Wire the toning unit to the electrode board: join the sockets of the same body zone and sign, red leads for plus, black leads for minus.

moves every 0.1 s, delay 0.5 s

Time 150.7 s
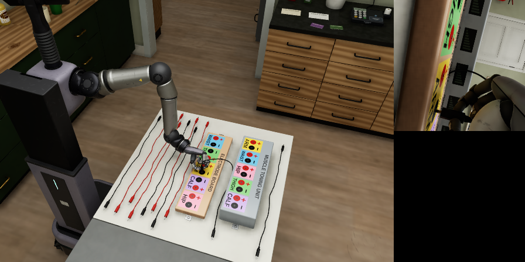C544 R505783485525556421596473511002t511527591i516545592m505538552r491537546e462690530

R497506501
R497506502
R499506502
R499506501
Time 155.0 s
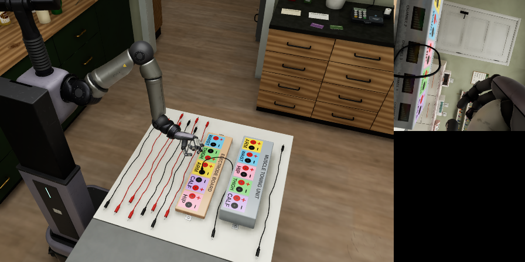C544 R497755480529554421593466511010t514523590i515555591m505536562r491534555e446668531

Re489504505
Re487505506
Re485506506
Re485506506
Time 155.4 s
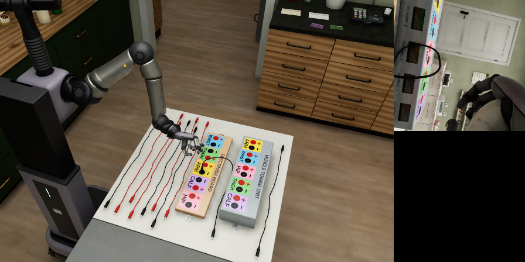C544 R497755481529554421593466511010t514523590i515555591m505536562r491534555e446668531

Re485507505
R499499500e487507505
Re490506503
hold
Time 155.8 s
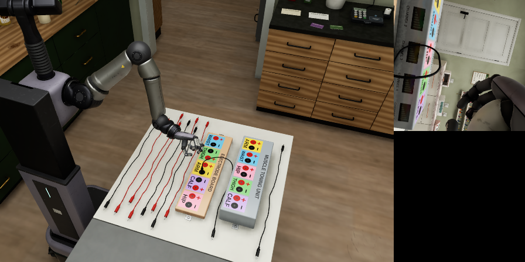C544 R497755481529554421593466511010t514523590i515555591m505536562r491534555e443669532

hold
hold
hold
R501500512503500500500
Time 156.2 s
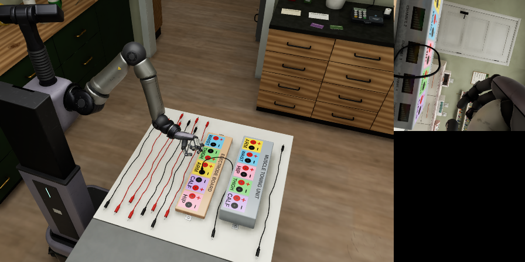C544 R497755481529554421593466511010t514523590i515555591m505536562r491534555e438671534

R503500524507500501500
R506499538512501501500
R508498547517501501500
R508499551520502502500
R508500551522502502500e483490509
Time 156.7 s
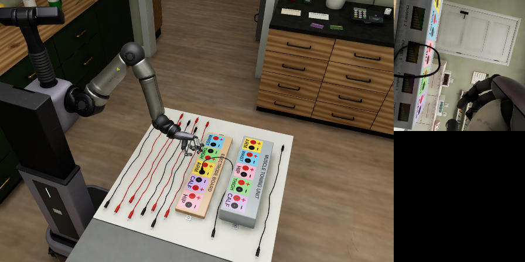C544 R497755481529554421593466511010t514523590i515555591m505536562r491534555e437671534

R508501549523502502500e485493513
R508502546524502502500e488495509
R507503544524502502500e492495500
R507504542524501502500e496495493
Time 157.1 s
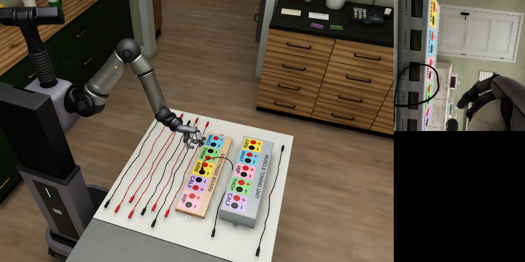C544 R499755493528565429594466505010t514523590i515555591m505536562r491534555e433668536

R506506541524501502500
R506507540524501502500
R506508539524502502500
R506509539525502502500
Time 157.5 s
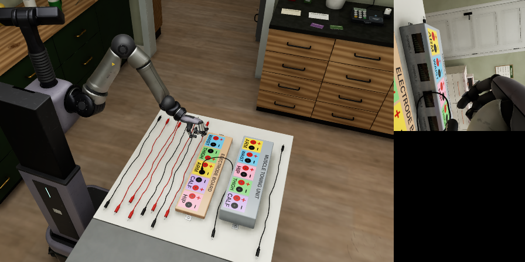C544 R502757509524582447595468494010t514523590i515555591m505536562r491534555e428666539

R506509539525502502500
R506509540524502502500
R507509541524502502500
R507510541524502502500e518512478
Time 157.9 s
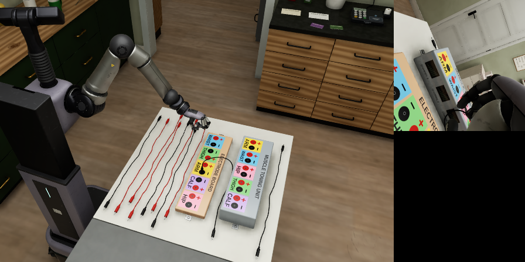C544 R504759523522593471595473485010t514523590i515555591m505536562r491534555e427664536

R507513542524502502500e522517475
R507517542524501502500e526524473
R506526540523501502500
R506533534522501501500
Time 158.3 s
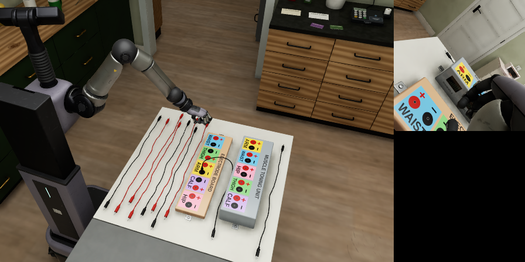C544 R506763536519598497595481476010t514523590i515555591m505536562r491534555e431665529

R504538525519502501500e532546470
R502540515515501501500e527544477
R500536508510501501500e520537485
R499530503e515530489
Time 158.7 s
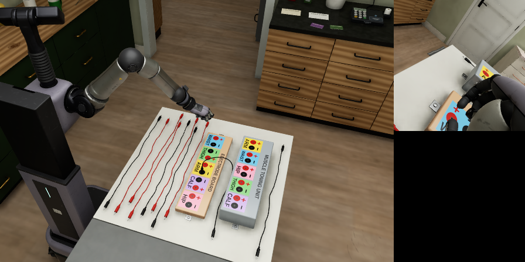C544 R509768551516596523595491470010t514523590i515555591m505536562r491534555e437670522

R498519501e509520494
Re504510497
hold
hold
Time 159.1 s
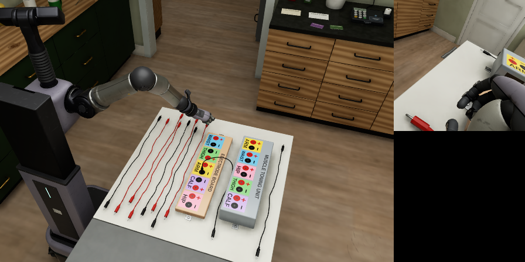C544 R510780559515590541595499468010t514523590i515555591m505536562r491534555e447684512

hold
R502505508
R504510515
R505515519
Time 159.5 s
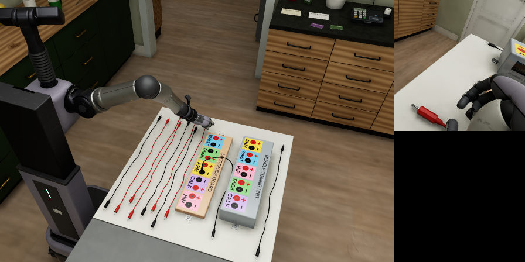C544 R510786560515588544595500467010t514523590i515555591m505536562r491534555e451691510

R505515517500499499500
R503514513
R502512508
R501510504501500500500
R500508502
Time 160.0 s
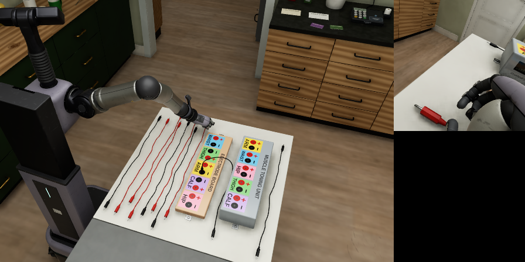C544 R511788562515589544595500468010t514523590i515555591m505536562r491534555e452693510

hold
R499502500
R499500500
hold
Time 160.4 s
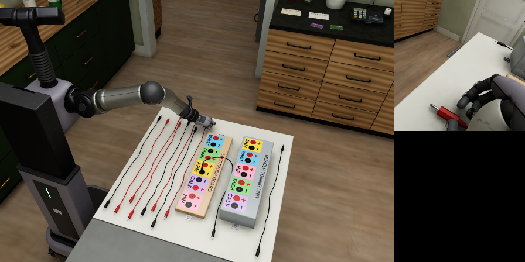C544 R512793566515588544595500468010t514523590i515555591m505536562r491534555e455700511

hold
Rt500505500i500495500
hold
Ri500495500
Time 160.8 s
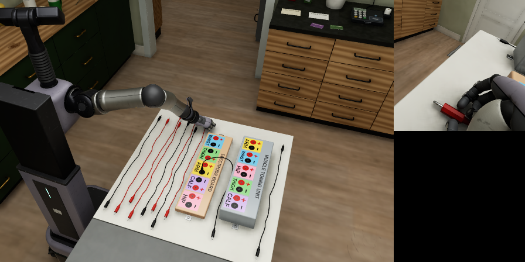C544 R512795567515588545595500468010t514523590i515555591m505536562r491534555e456703510

Ri500495500
Ri501495500
Rt501501498i501496497
Rt502512492i503488491m500500498r500500498
Rt503521486i504481485m500500497
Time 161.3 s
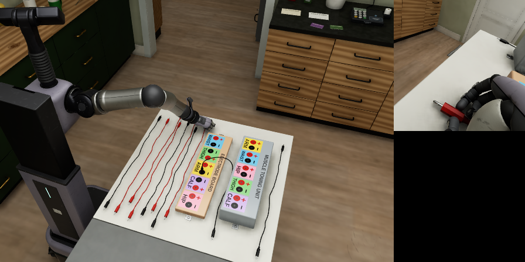C544 R512795567515588545595500468004t514527591i515551592m505536562r491534555e456703510

Rt503522485i505481485r500500498
Rt503524485i505479484m500500497r500500498
Rt502520488i504481487r500500498
Rt502516491i504484490m500500497r500500498
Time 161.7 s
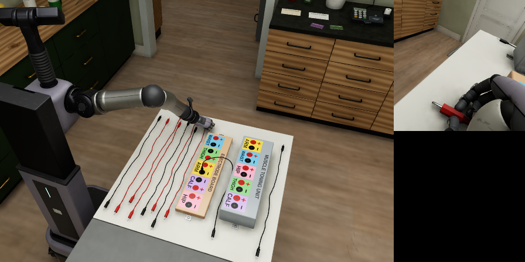C544 R512795567515588545595500468002t515527590i516548591m505536562r491534555e456703510

Rt501511493i503488492r500500498
Rt501511494i503489493m500500497r500500498
R499498500r500501498
R499492500
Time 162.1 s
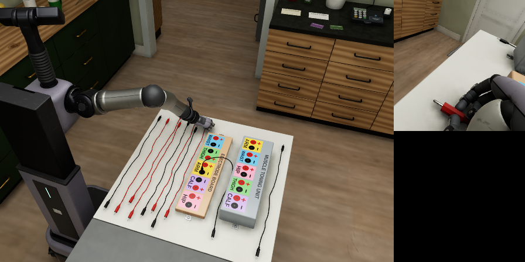C544 R512795567515588545595500468000t515529590i515548591m505536558r491534552e456703510

R499483499m500501498r500501498
R498470496498499500500
R496461491496499500500
R493455482491498501500e476444519
R491454475486498502500r500501499e469439529
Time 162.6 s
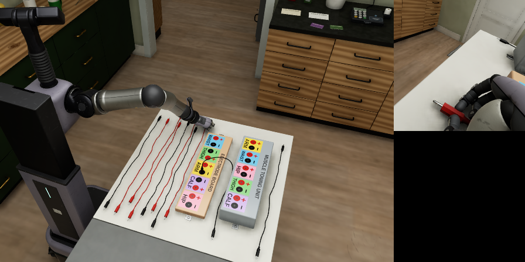C544 R512795567515588545595500468001t515529590i515548592m505536555r491534550e456703510

R489458468481497503500
R487464465478496503500t501514492i503486491
R486472462477496503500t502516490i504484489
R486477462477496503500t502518489i504482487
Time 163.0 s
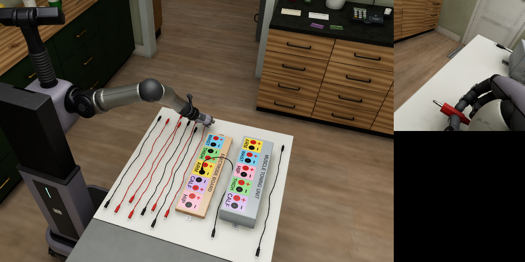C544 R512787566515589543595500469001t515529590i515548592m505537553r491535548e453695512

R486482462477496504500t502519488i504481486e467482558
R487485463477496504500i504482486e468493564
R487487464477496503500t501515492i503485490m500501499r500501499e471503566
R487489465477496503500t501511494i502489493e474512564
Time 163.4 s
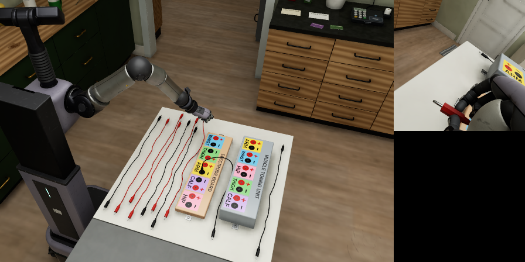C544 R509774556511596527596497472001t515529590i515548592m505537553r491536547e442676522

R487490464477496503500e478518559
R487491464477495504500r500499500e483521549
R487492464477495504500e487520539
R487493463476496504500
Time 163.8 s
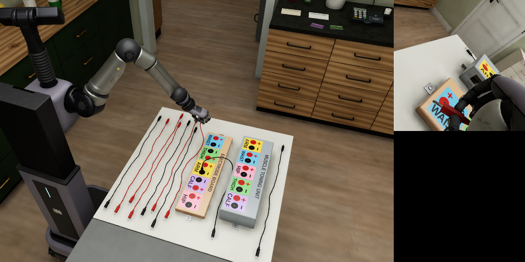C544 R505768542506600502597494478001t515529590i516547592m505537553r491536547e431668539

R488493463476496503500
R489493462476496503500
R491493461477496503500e504506503
R494494459477496503500e509507500
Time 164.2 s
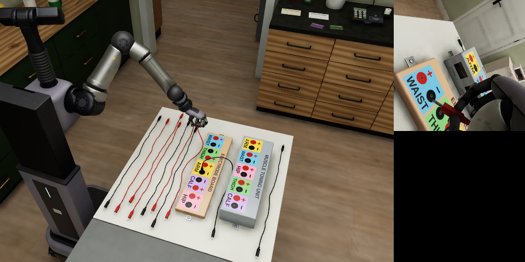C544 R501765530504597477599493485002t515529590i516547592m505538552r491537546e424672557

R501494458477496504500e515512499
R510496459477496504500e520521502
R521503465478496503500e526537508
R529512473479496503500t502512494i502488492r500500501e528554515
